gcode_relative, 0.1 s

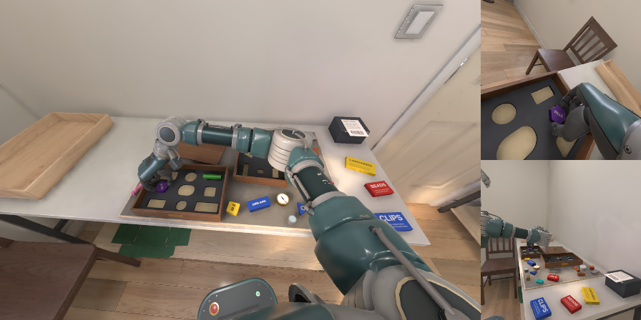R 485 171 36, 0 0 -100, -19 98 0, 22, tips 15 21 124, 15 72 125, 6 45 63, -10 42 56, -22 42 51. Base. Head -14 49. Camera 129 -21 515, 63 -16 -76, -25 -97 0

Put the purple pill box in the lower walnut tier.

G91 G1 X0.0 Y0.0 Z0.0 A0.0 B0.0 C0.0 S27.3
